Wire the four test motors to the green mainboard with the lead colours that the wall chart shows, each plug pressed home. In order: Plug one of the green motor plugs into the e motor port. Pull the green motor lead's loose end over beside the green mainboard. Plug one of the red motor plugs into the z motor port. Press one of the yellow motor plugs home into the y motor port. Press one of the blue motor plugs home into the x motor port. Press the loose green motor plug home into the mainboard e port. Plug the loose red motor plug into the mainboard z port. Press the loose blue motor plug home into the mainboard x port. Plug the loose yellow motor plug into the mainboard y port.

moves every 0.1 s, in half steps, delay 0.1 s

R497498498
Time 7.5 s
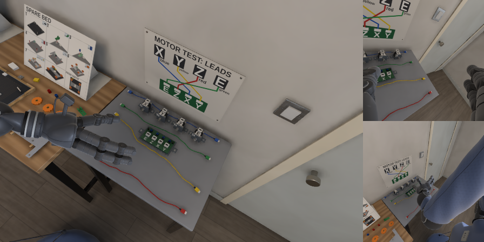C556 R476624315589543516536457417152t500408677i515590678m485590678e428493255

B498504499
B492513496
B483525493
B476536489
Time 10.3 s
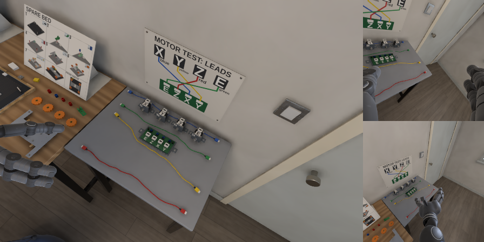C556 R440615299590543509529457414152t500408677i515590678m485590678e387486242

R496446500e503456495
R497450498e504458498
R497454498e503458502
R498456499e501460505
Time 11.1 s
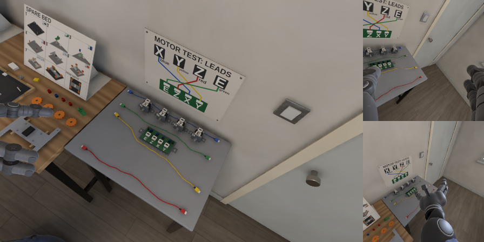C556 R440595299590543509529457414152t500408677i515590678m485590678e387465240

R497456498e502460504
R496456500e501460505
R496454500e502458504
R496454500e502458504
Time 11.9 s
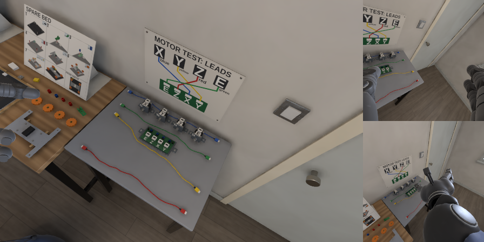C556 R440577299590543509529457414152t500408677i515590678m485590678e387447240

R497458498e501460505
R496454500e502458504
R496454500e502458504
R496454500e502458504
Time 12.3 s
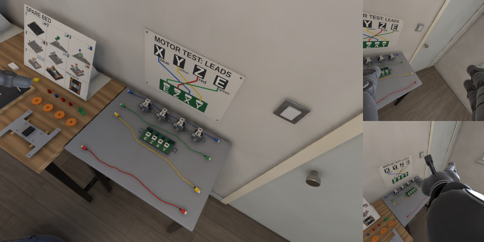C556 R440568299590543509529457414152t500408677i515590678m485590678e387438240

R497454498e502460504
R497454498e503458502
R497454498e502458504
R496456500e503458507
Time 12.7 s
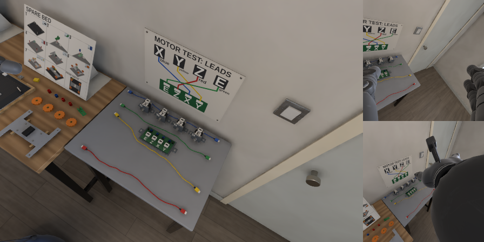C556 R440559299590543509529457414152t500408677i515590678m485590678e387429240

R496454500e503458507
R496454500e502458504
R497454498e502458504
R497454498e502458504
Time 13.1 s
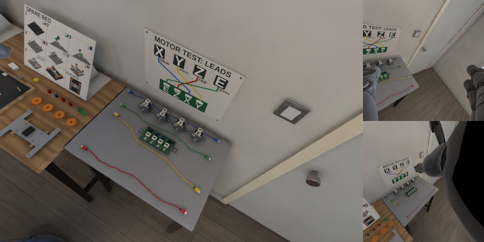C556 R440551299590543509529457414152t500408677i515590678m485590678e387422240

R497452498e502458504
R496454500e502458504
R496458500e502460508
R496466500e501464514
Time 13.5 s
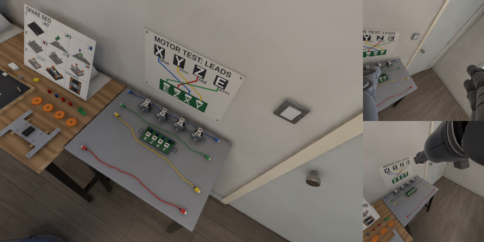C556 R440541299590543509529457414152t500408677i515590678m485590678e387413240

R497472498e501470514
R497480498e502480508
R497488498e504492505
hold
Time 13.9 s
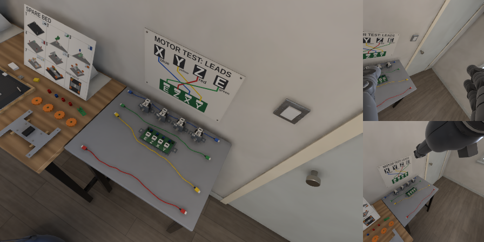C556 R440537299590543509529457414152t500408677i515590678m485590678e387406242

hold
R494496499
hold
hold
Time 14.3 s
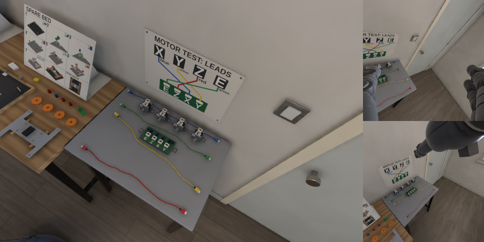C556 R440537299590543509529457414152t500408677i515590678m485590678e387406242

hold
hold
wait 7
R498514511505498510500t500507500i500493500m500493500
R503534523513494522500t500512500i500488500m500488500e573496491
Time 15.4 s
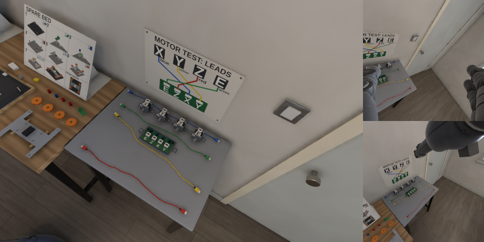C556 R440538300588545510531459414152t500410677i515588678m485588678e389406242

R509548531519496535500t500511500i500489500m500489500e600494474
R511554535522498544500t500509499i500490499m500490499e631496463
R510554537524502550500t500507499i500489499m500489499e660506460
R508552537525508551500t500506500i500489500m500489500e674520461
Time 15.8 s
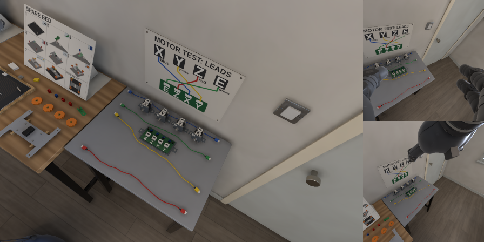C556 R442548307575564518540479411128t500423677i515574678m485574678e406405238

R506550536524514552500t500506500i500488500m500488500e678534458
R506550536523516554500t500507500i500488500m500488500e677548456
R506548536523520554500t500508500i500488500m500488500
R507550535522528556500t500508500i500488500m500488500
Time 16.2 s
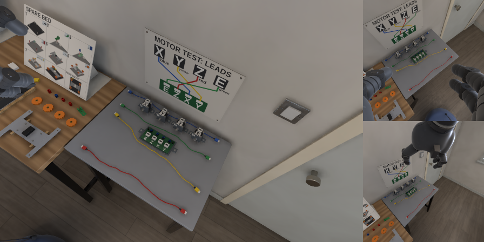C556 R443560315549584524532508406105t500432677i515559678m485559678e440411231

R509550536523532558500t500509500i500488498m500488498
R509552536522536560500t500509500i500488493m500488493e664598450
R510554537522542560500t500510500i500488487m500488487e652608450
R508554537521546562500t500510500i500488485m500488485e648622450
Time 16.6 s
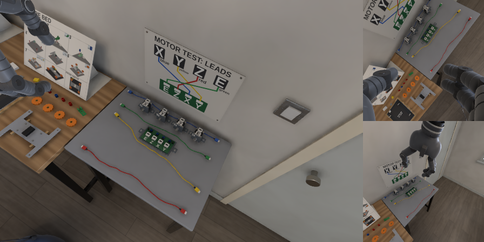C556 R445572324518594529500530405078t500442677i515543673m485543673e474428223

R508558537520552566500t500510497i500489489m500489489e647638444
R511560540520558571500t500512490i500490495m500490495e638650439
R510566541519564573500t500512485i500496499m500496499e626662439
R510566541518568574500t500512486i500495500m500495500e613670438
